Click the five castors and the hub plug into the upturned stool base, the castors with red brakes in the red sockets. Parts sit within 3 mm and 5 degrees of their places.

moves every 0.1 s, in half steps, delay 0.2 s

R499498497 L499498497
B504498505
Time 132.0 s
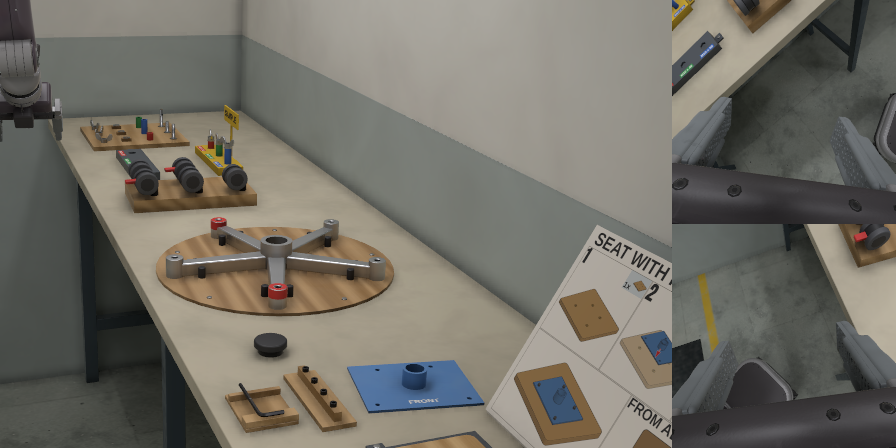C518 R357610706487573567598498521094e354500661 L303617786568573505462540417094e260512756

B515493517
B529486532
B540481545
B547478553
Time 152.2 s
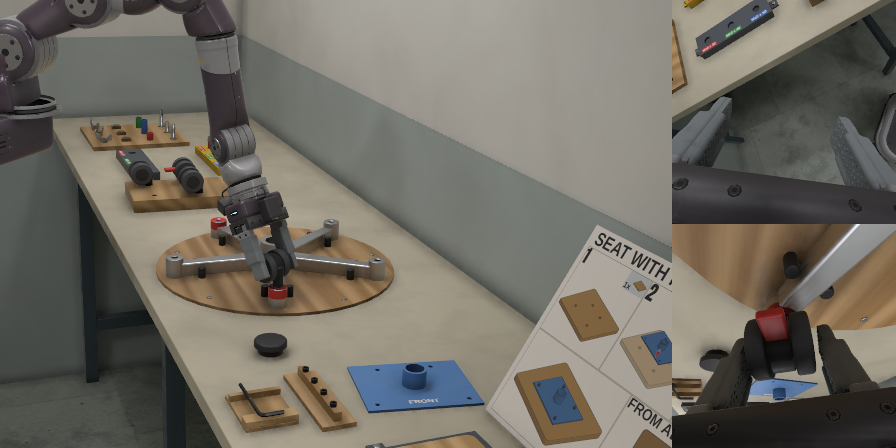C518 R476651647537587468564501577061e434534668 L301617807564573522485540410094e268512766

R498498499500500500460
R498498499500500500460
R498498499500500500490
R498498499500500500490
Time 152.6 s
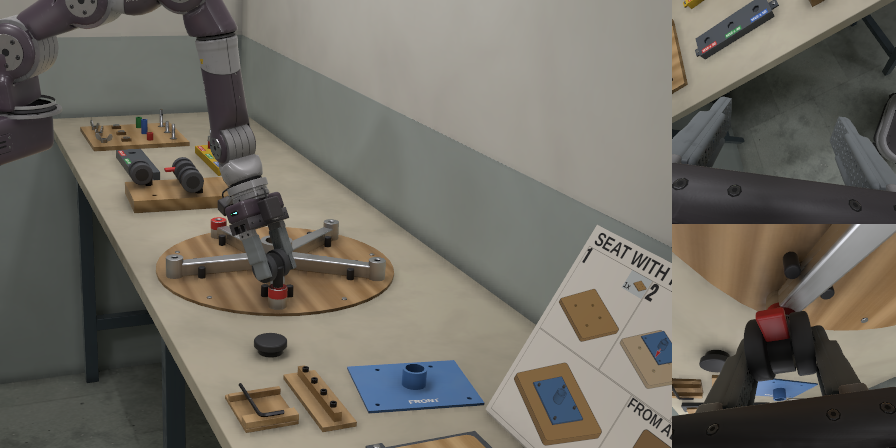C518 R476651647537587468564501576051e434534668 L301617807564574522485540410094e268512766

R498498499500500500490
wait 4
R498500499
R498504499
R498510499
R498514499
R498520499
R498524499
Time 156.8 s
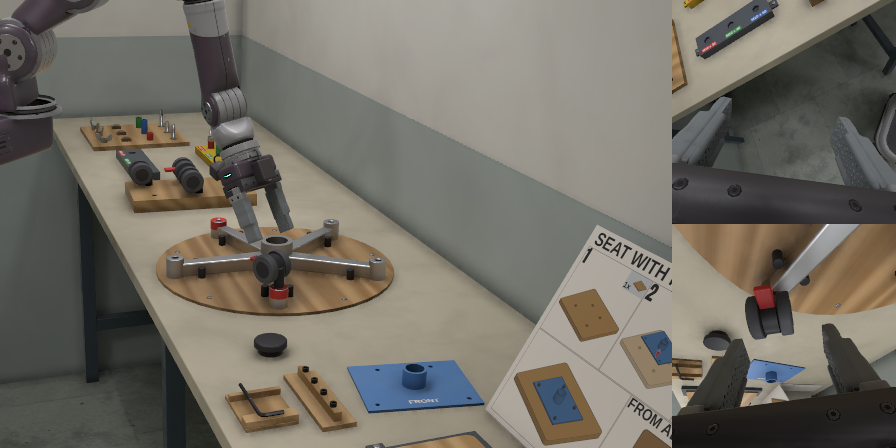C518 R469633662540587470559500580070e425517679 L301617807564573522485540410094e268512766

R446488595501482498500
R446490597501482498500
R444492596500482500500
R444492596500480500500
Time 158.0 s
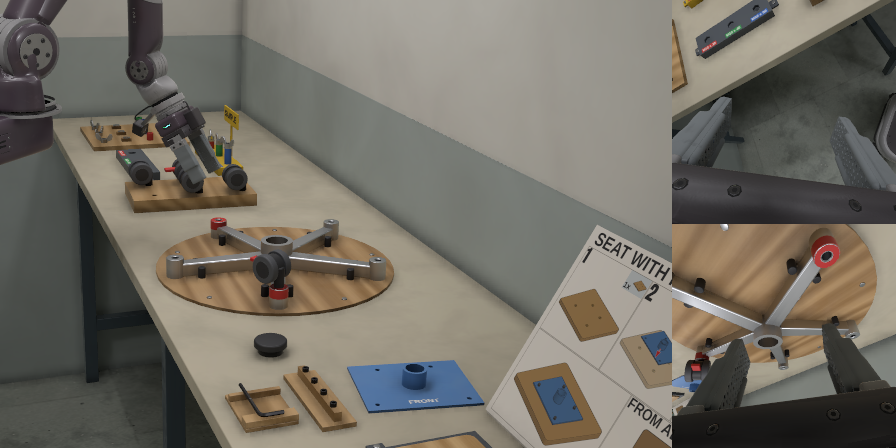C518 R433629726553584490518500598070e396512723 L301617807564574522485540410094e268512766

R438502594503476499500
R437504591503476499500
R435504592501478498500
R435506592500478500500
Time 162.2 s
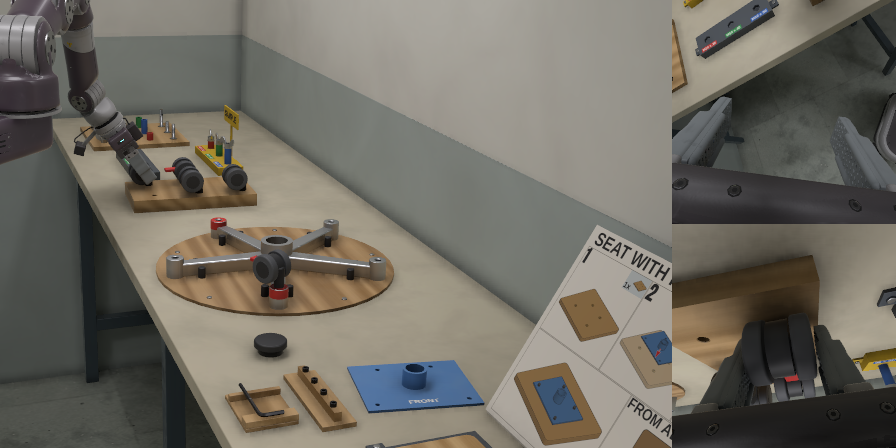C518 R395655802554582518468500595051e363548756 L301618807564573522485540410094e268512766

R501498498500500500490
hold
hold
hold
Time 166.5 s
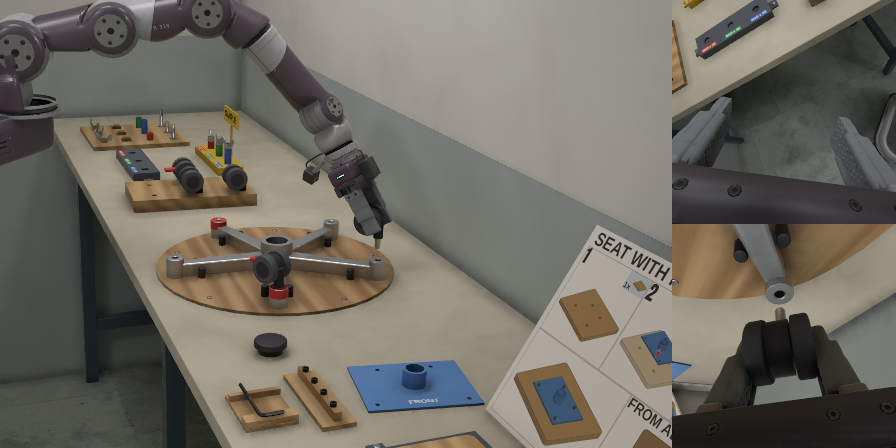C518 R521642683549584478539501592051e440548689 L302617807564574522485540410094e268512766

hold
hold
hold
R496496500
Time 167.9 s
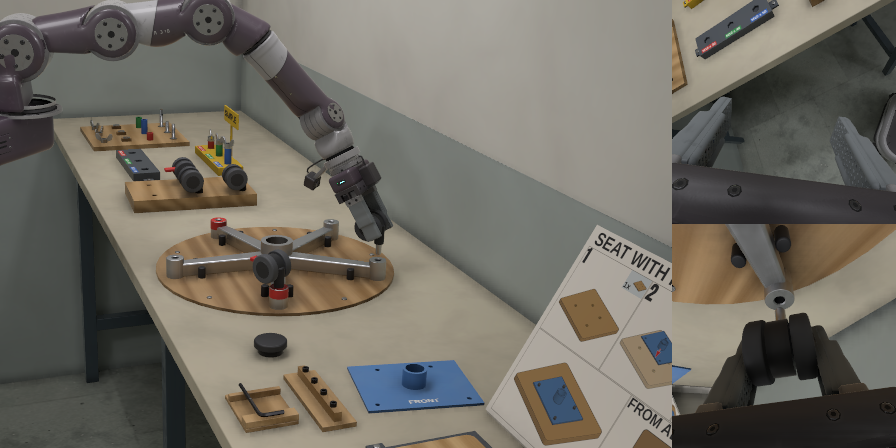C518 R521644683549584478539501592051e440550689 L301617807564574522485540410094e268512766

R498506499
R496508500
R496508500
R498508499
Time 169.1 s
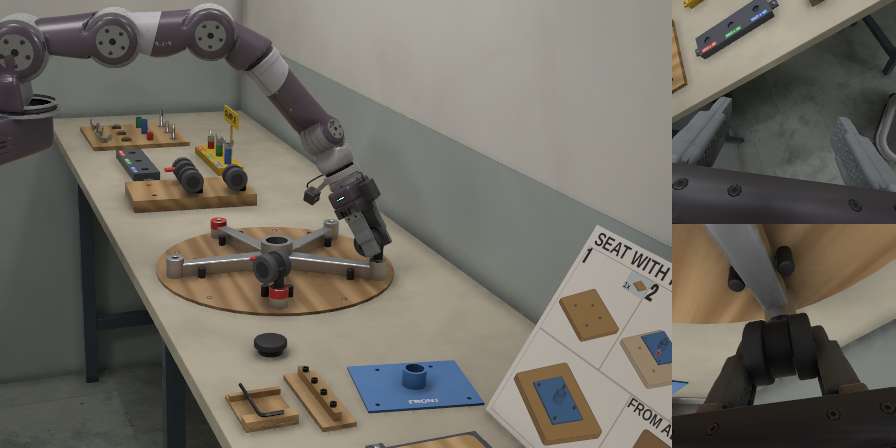C518 R521652683549585479539500592051e441557689 L301617807564573522485540410094e268512766

R498516499
R498520499
R498524499
R498530499
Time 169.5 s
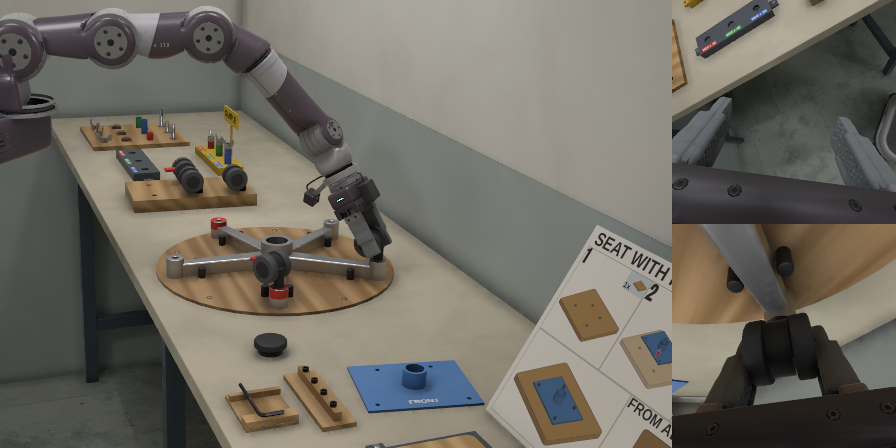C518 R521652683550584479539500592051e441558689 L301618807564573522485540410094e268512767

R499532497
R499538497
R499542497
R499548497
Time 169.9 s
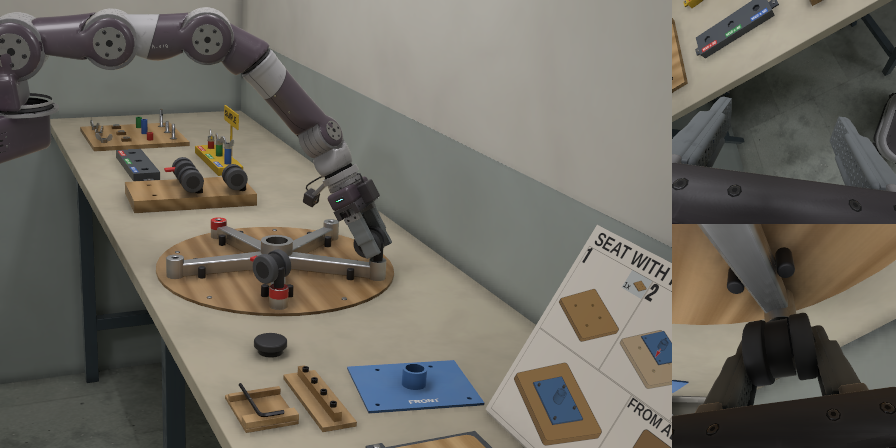C518 R521652683550584479539500592051e441559689 L300618807564573522485540410094e268512767

R507506499500500500500
R507506499499500502500
hold
hold
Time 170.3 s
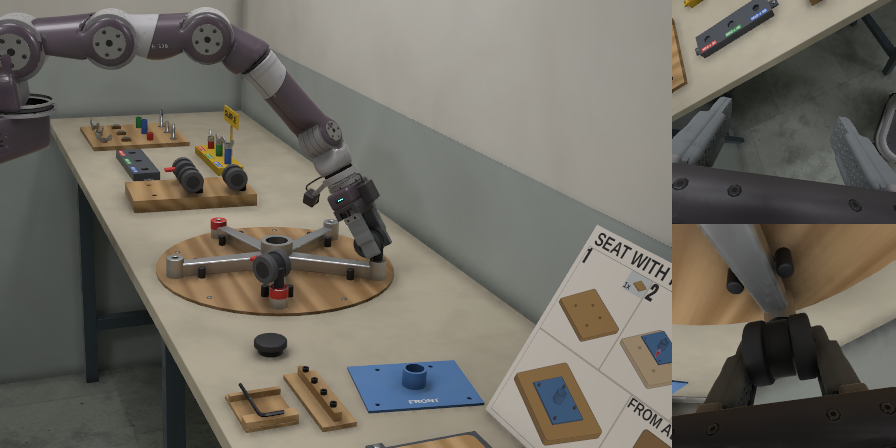C518 R521652683550584479540500592051e441558689 L301618807564573522485540410094e268512766

hold
hold
R506498500
R506494500
R506492500
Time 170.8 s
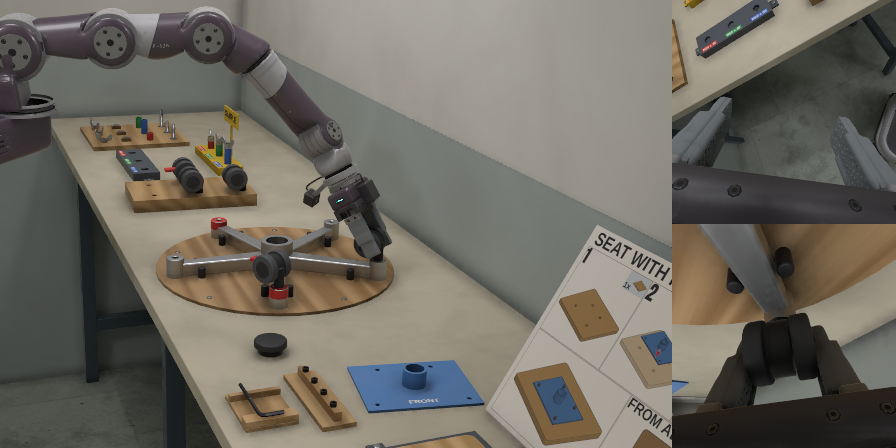C518 R521652683550584479540500592051e441558689 L301617807564573522485540410094e268512766

hold
hold
R506494500500498500519
R506496500
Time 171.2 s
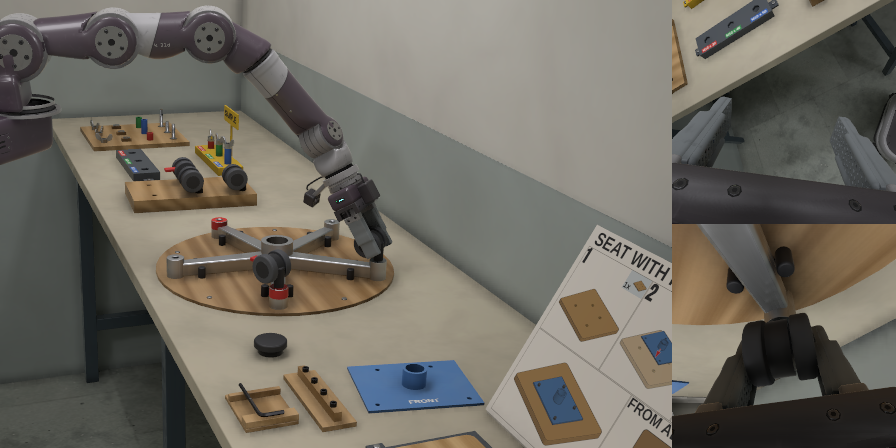C518 R521652683550584479540500592051e441557689 L301617807564573522485540410094e268512766

hold
R496500498499500502500
hold
hold
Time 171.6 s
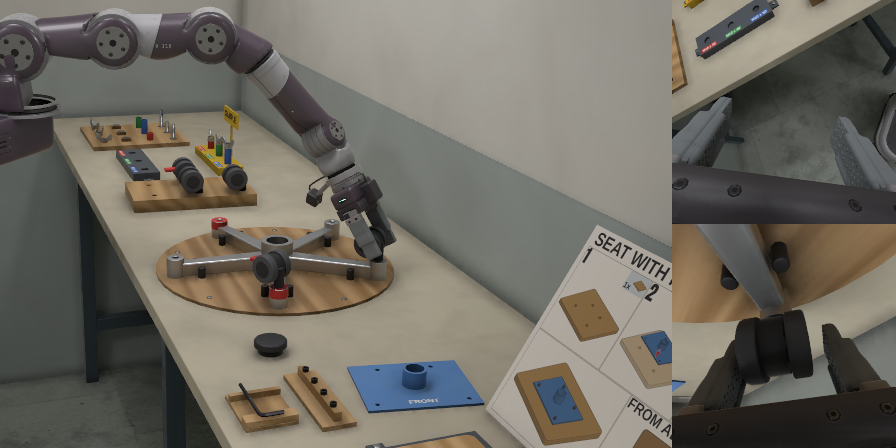C518 R522652684550584479539500592070e441558689 L302617807564574522485540410094e268512766

L496500498
hold
hold
hold
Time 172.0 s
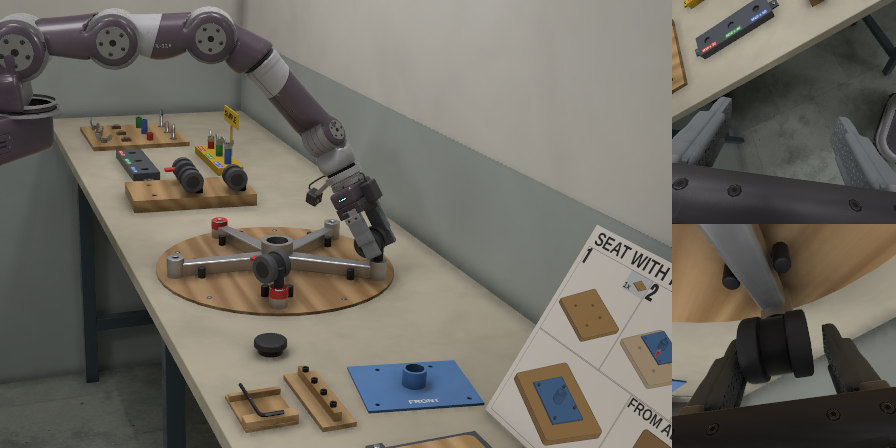C518 R522652684549584479539500592070e441558689 L301618807564574522485540410094e268512766

hold
R493474501
R488450504
R475432514500498500500
R459426527499496502500
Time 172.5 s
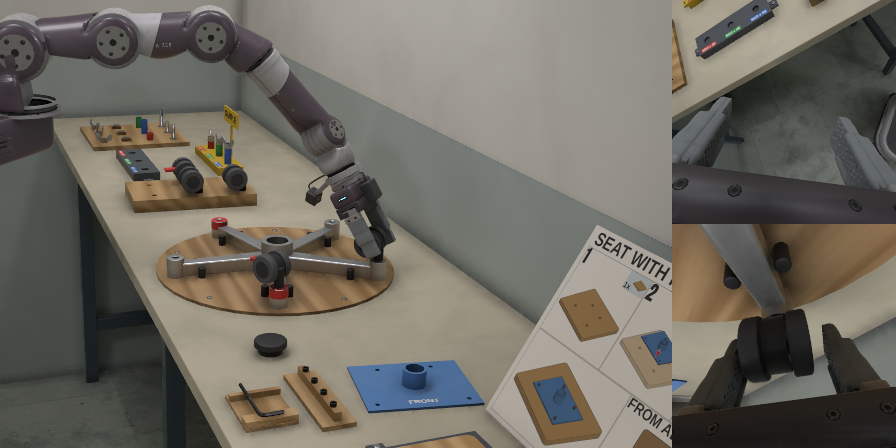C518 R522648684550584479539500592070e441552689 L302617807564574522485540410094e268512766

R441436545501492503500
R426456561501490503500
R418472570501488503500
R414478573500488504500
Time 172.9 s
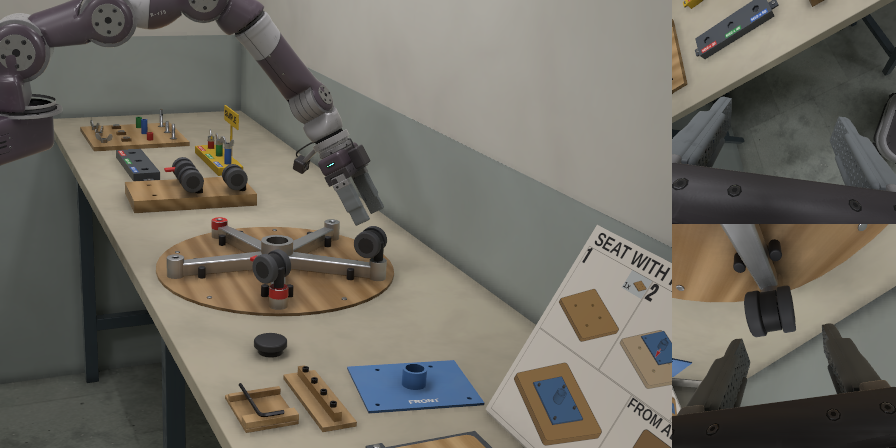C518 R510634693550584481534500594070e435534694 L301618807564574522485540410094e268512766

R414484573500486504500
R414488573500484504500
R415490571500484504500
R415492571500484504500
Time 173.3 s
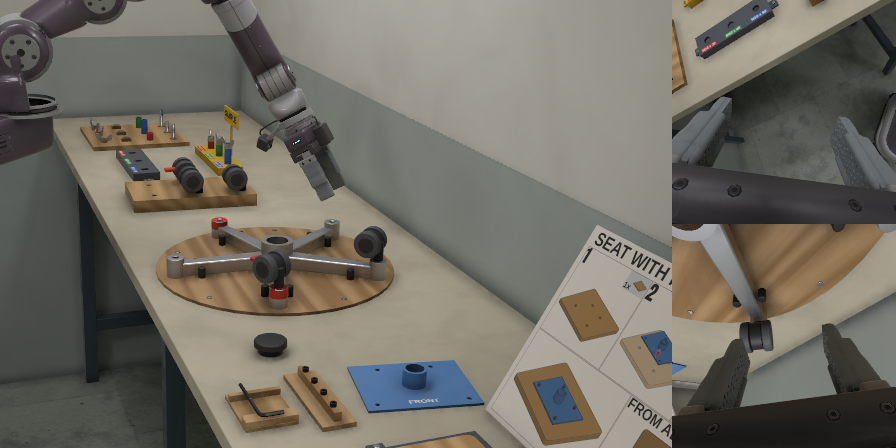C518 R493630710550585487524501597070e426524703 L301618807564574522485540410094e268512766

R416494574500482504500
R416496574500482504500
R416498574500482504500
R416498574500480504500
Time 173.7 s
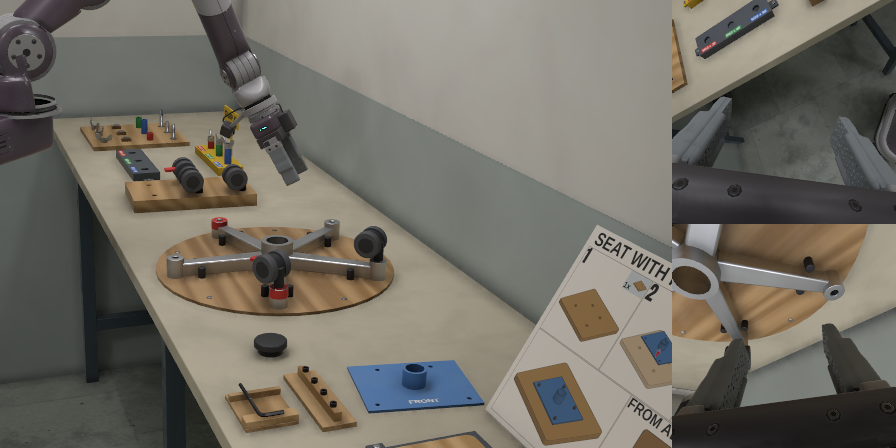C518 R477628724550586493513501599070e416519712 L301618807564574522485540410094e268512766

R416500574500480504500
R419500573501482503500
R418502575501482503500
R420502575500480504500
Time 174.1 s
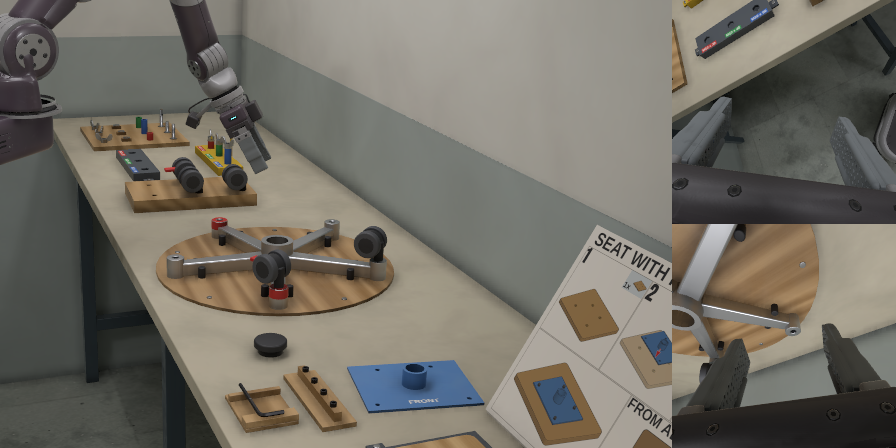C518 R457628743549587500497501600070e406516721 L301618807564574522485540410094e268512766

R420504575500482504500
R420506575502482505500
R420508575502484505500
R421510578501484503500
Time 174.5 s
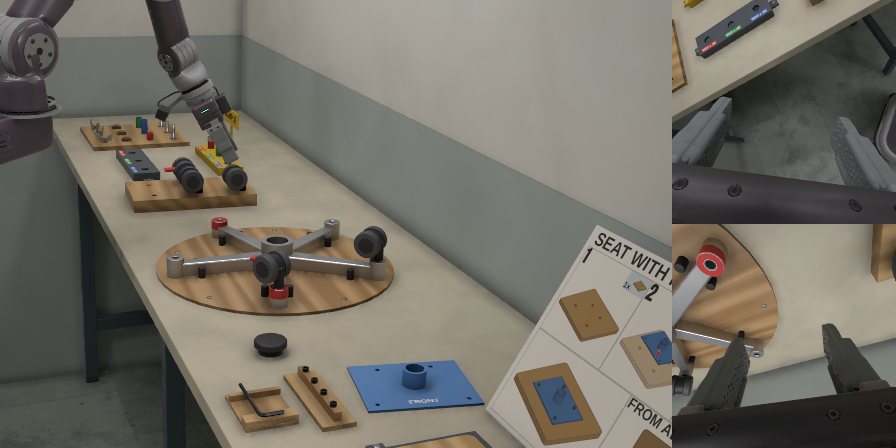C518 R440629760546589507484501599070e396517730 L301618807564574522485540410094e268512766

R424514577501484503500
R426518576501486503500
R437522570501490503500
R451528562501492503500
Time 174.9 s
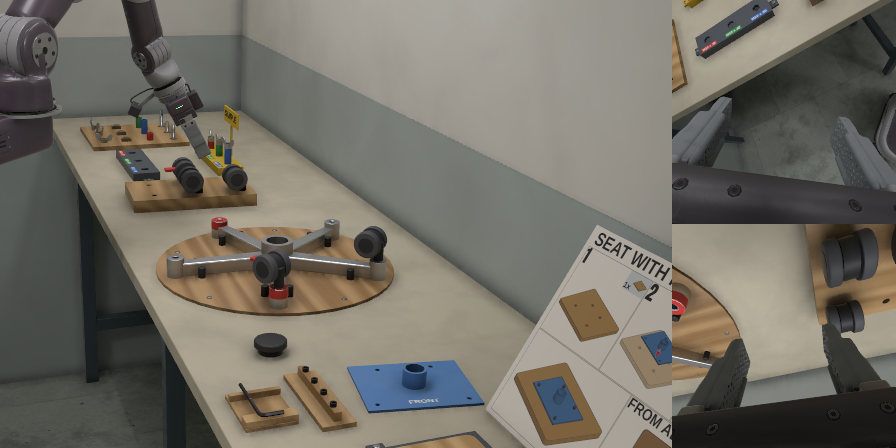C518 R423632777544589511473501596070e386520739 L301618807564573522485540410094e268512766

R472532543501494503500
R490530524502494501500
R498518510502496501500
hold
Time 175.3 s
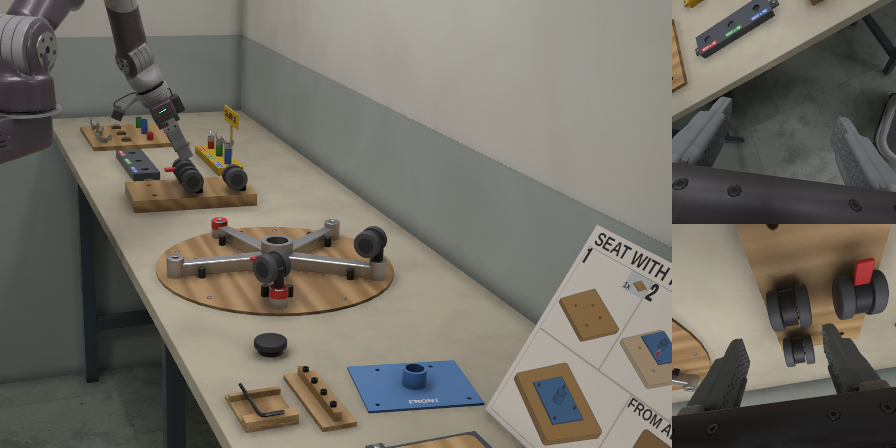C518 R417639788542590513469501595070e382528745 L301618807564573522485540410094e268512766

R501498498
hold
hold
hold
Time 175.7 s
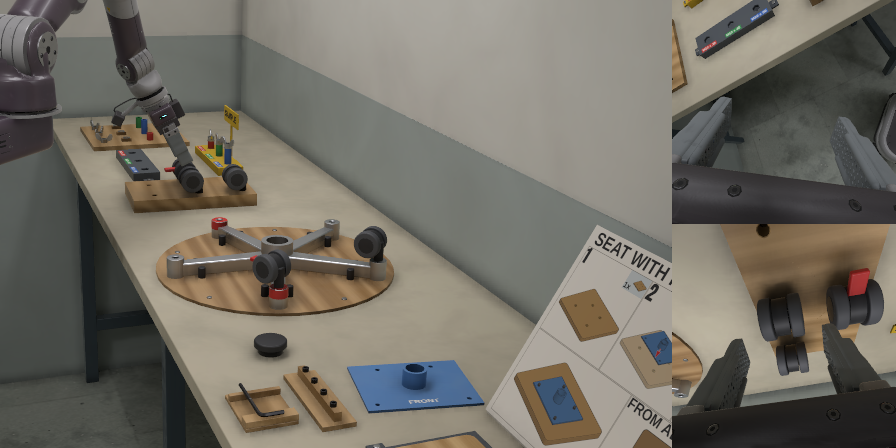C518 R417640788542590514468500595070e382529746 L301618807564573522485540410094e268512766

hold
R502500496
R502500494
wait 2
R501498498
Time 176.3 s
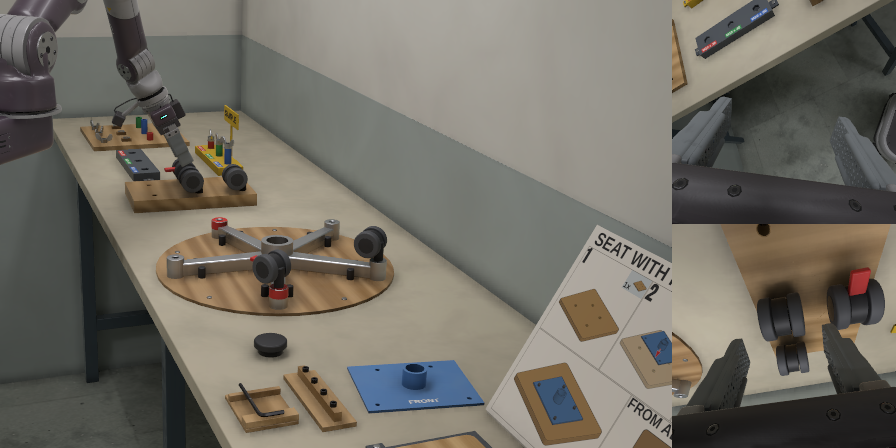C518 R417640788542590514468500595070e382529746 L301618807564573522485540410094e268512766

hold
R504506500
R513522501
R518532503
R519536506
R517538505
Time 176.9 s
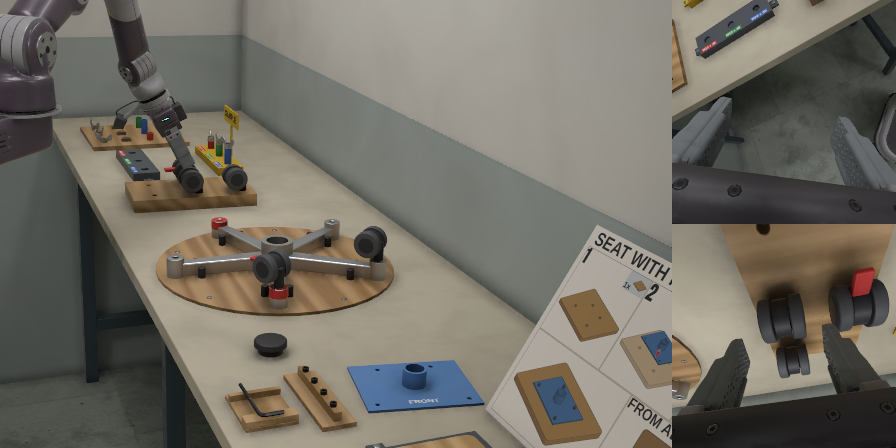C518 R419643789542590514468500595070e384533747 L301618807564573522485540410094e268512766

R518538503
R518534503
R514530502
R511520500
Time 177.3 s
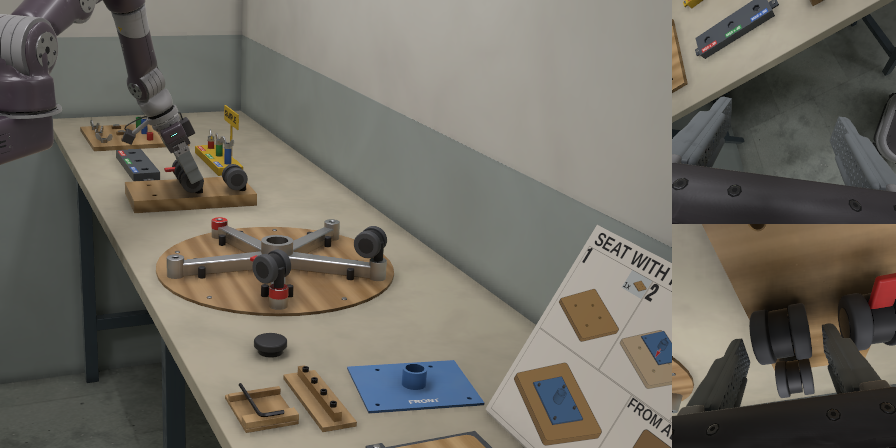C518 R423653790542590514468500595070e387541749 L301618807564573522485540410094e268512766

R504508500
hold
hold
hold
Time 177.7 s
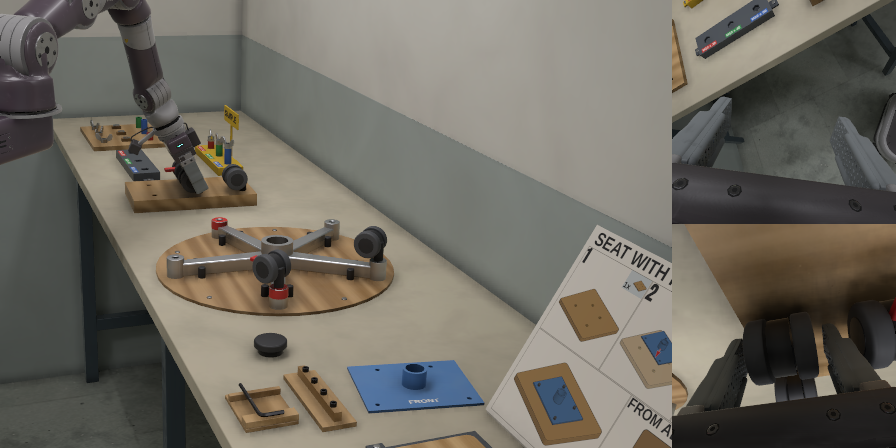C518 R425656791542590514468500595070e388544750 L301618807564573522485540410094e268512766

R501498498
R501498498500500500460
R501498498500500500460
R499498497500500500460
R499498497500500500490
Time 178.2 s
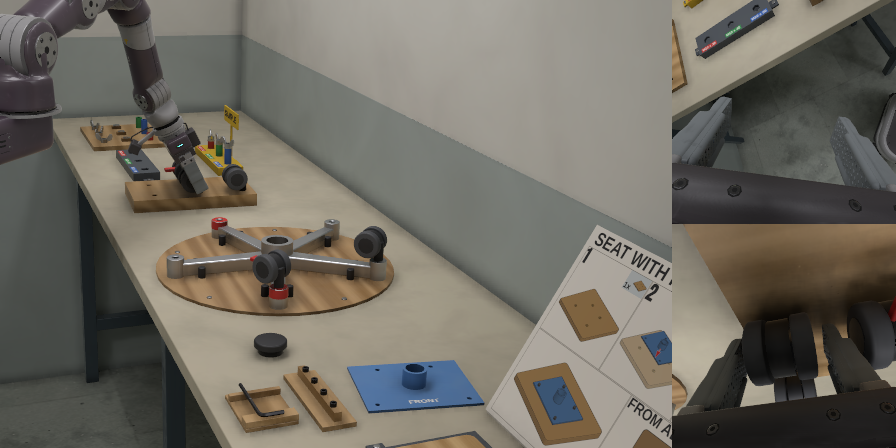C518 R425656791542590514468500595053e388544750 L301618807564573522485540410094e268512766

R499498497500500500490
R499498497502500501490
hold
hold
hold
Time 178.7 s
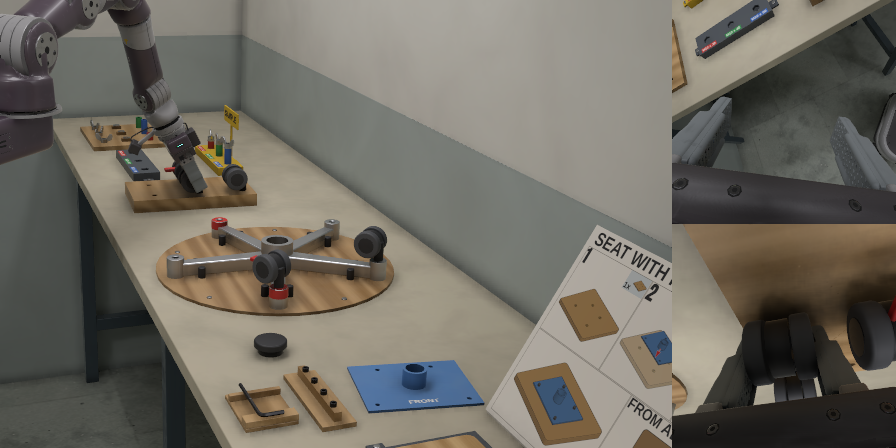C518 R425656791542590514468500595051e388544750 L301618807564573522485540410094e268512766

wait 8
R499474497
R498450495500502500500
R500432474500506500500
R502428447499508502500
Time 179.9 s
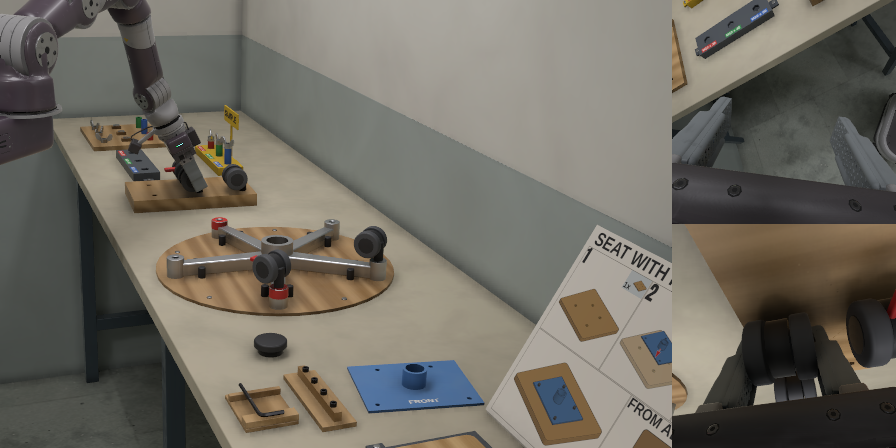C518 R425651791542590514469499595051e388539749 L301618807564573522485540410094e268512766

R504440420499512502500
R505456398497518501500
R504468389497520501500
R505476387497522501500
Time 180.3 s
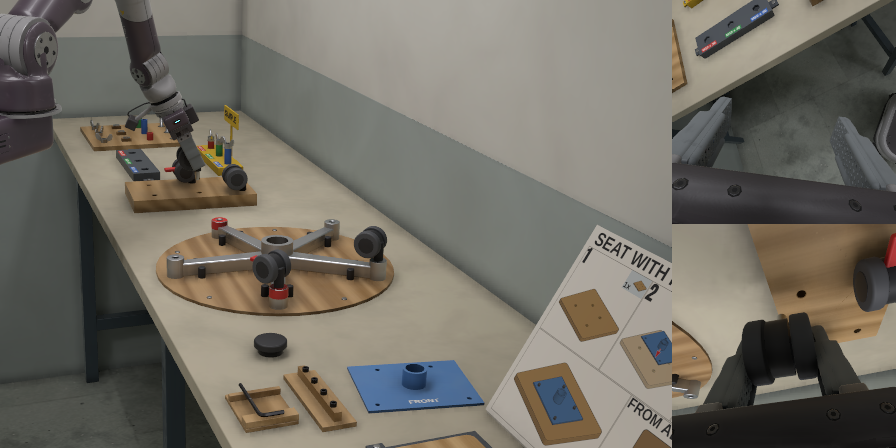C518 R425638775542590511477499597051e388524740 L301618807564573522485540410094e268512766

R504482385498524499500
R504486385498524499500
R504486383499526502500
R504488383499526502500e519478454
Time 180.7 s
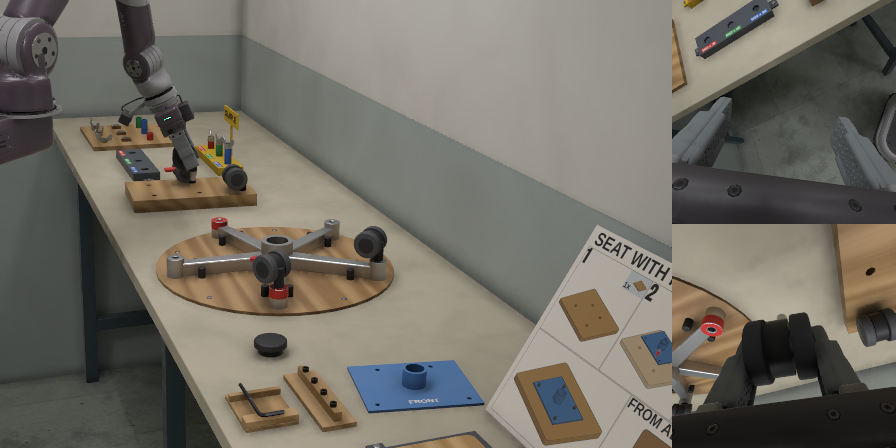C518 R426634754543590504491499600051e390516730 L301618807564573522485540410094e268512766

R504492383497526501500e522482457
R504494385497526501500
R502496384497526501500
R502498384498526499500
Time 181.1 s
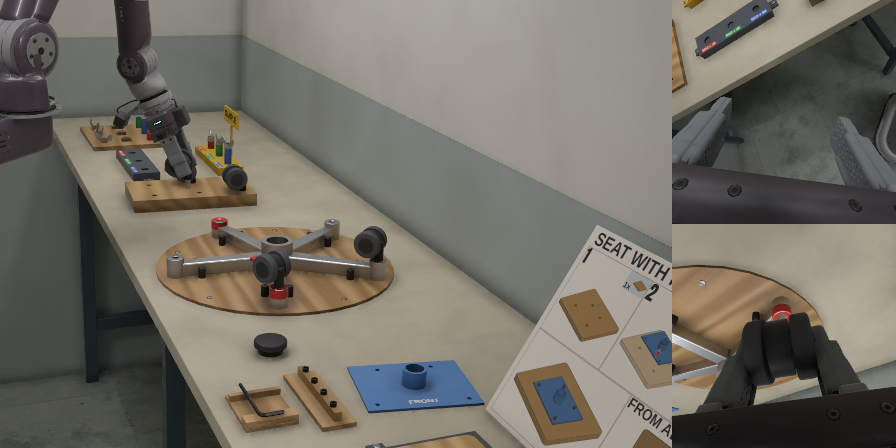C518 R426632730542591497510499600051e394512719 L301618807564573522485540410094e268512766

R502502384500526500500
R501504386499524502500
R501510386497520501500
R501516390498520499500
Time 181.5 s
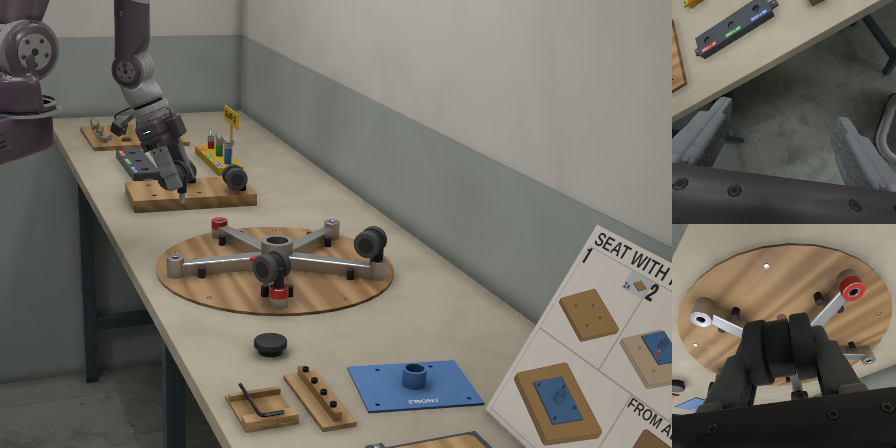C518 R427633702539591488530499595051e399511705 L301618807564573522485540410094e268512766

R499524400498518499500
R499530418498512499500
R498532445500508500500
R499530471500506500500
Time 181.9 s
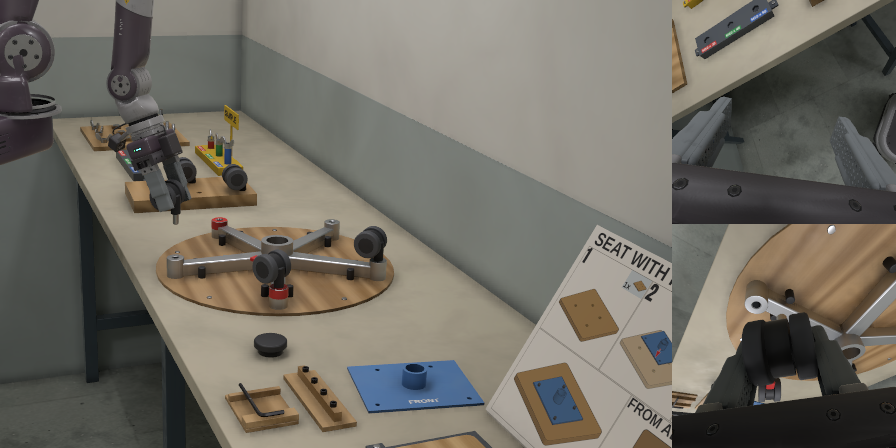C518 R427638681537591483541500591051e405516691 L301618807564573522485540410094e268512766

R499520487
hold
hold
hold
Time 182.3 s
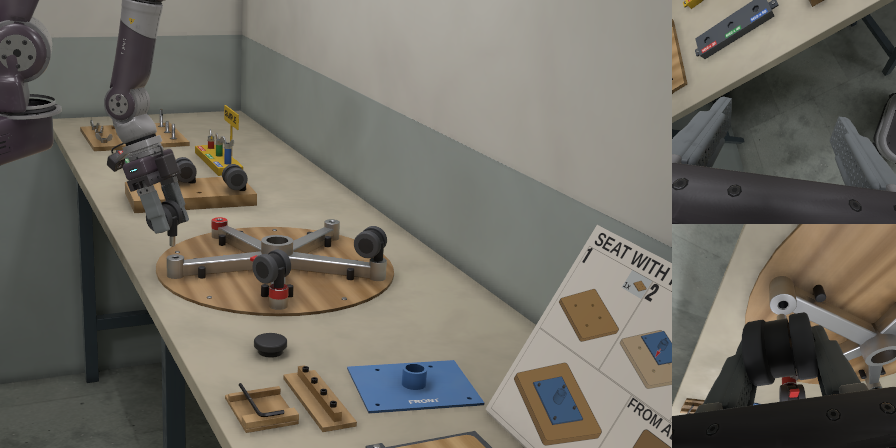C518 R427643677537591482543500590051e409521688 L301618807564573522485540410094e268512766

R500500500
R502504501
R503508499
R503510499499502502500
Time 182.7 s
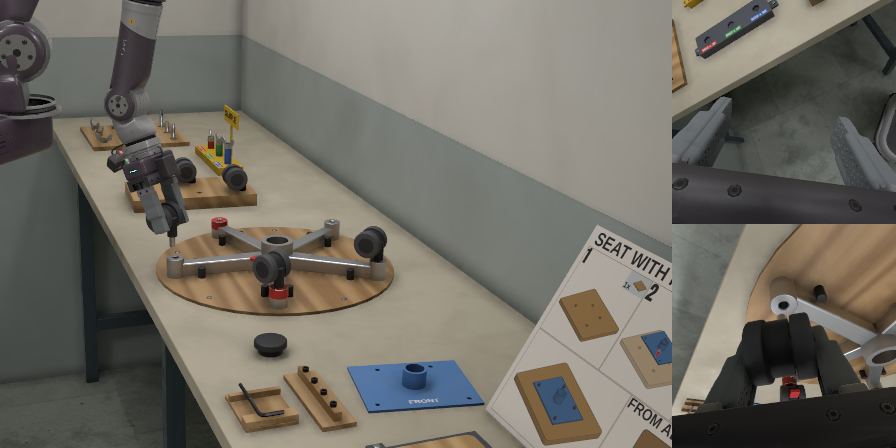C518 R428643678537591482543500590051e409521689 L301618807564573522485540410094e268512766

R503510499
R504508502502500501500
R502508501
R501508498
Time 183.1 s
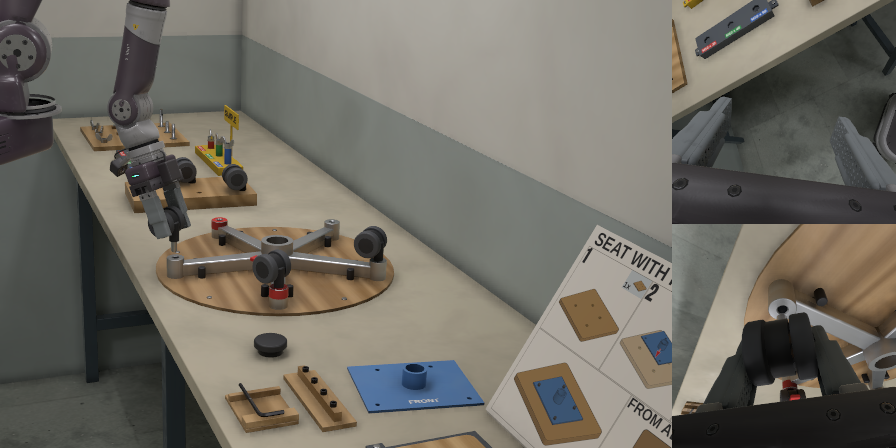C518 R428645678536592482544501590051e411524689 L301618807564573522485540410094e268512766

R499508497
R498510499
R498510499
R498510499
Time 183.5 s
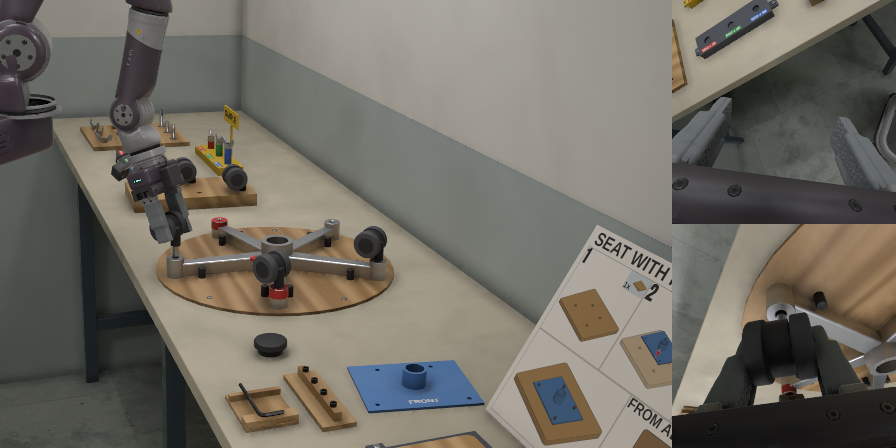C518 R429648678536592483544500590051e412526689 L301618807564573522485540410094e268512766

R500510500
R500508500
R498508499
R498510499
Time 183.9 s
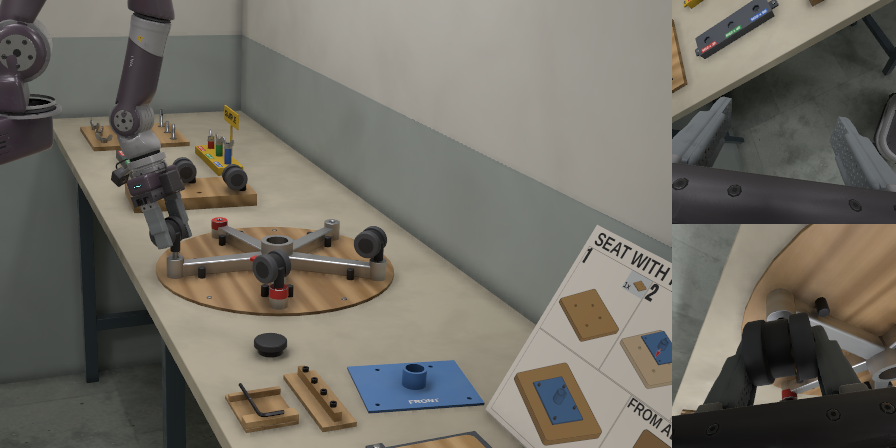C518 R429650678536592482544500590051e413529689 L301618807564573522485540410094e268512766

R499510497
R501510498
R498508499
R498512499
